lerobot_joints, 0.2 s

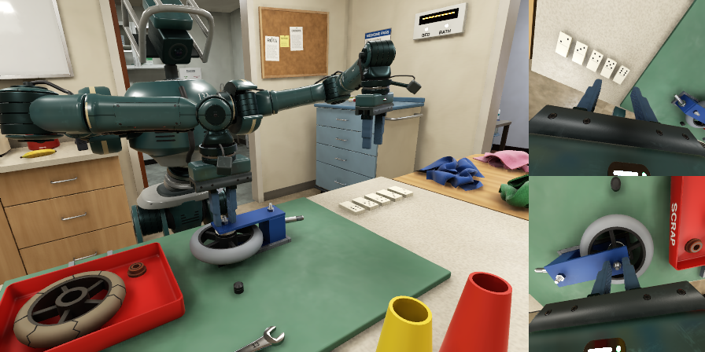R joints 100 19 -97 91 -81 87 -107, 461 -33 99, 0 0 -100, -3 -100 0, 20. L joints 106 65 -88 92 -83 106 -137, 458 386 194, 1 0 -100, 27 -96 0, 53. Torso joints 378. Base. Camera 970 -215 360, -83 46 -31, 49 87 -5
{"right_j1.pos": 99.8, "right_j2.pos": 18.7, "right_j3.pos": -96.7, "right_j4.pos": 90.6, "right_j5.pos": -80.6, "right_j6.pos": 86.8, "right_j7.pos": -107.4, "right_grip.pos": 18, "left_j1.pos": 106.1, "left_j2.pos": 65.0, "left_j3.pos": -88.0, "left_j4.pos": 91.5, "left_j5.pos": -82.9, "left_j6.pos": 106.0, "left_j7.pos": -136.7, "left_grip.pos": 48, "t1.pos": 378.2, "forward.pos": 0.0, "left.pos": 0.0, "turn_left.pos": 0.0}

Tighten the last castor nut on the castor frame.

{"right_j1.pos": 98.4, "right_j2.pos": 18.9, "right_j3.pos": -94.8, "right_j4.pos": 90.7, "right_j5.pos": -81.8, "right_j6.pos": 88.0, "right_j7.pos": -135.9, "right_grip.pos": 18, "left_j1.pos": 106.1, "left_j2.pos": 65.0, "left_j3.pos": -88.0, "left_j4.pos": 91.5, "left_j5.pos": -82.9, "left_j6.pos": 106.0, "left_j7.pos": -136.7, "left_grip.pos": 48, "t1.pos": 378.2, "forward.pos": 0.0, "left.pos": -0.1, "turn_left.pos": 0.0}
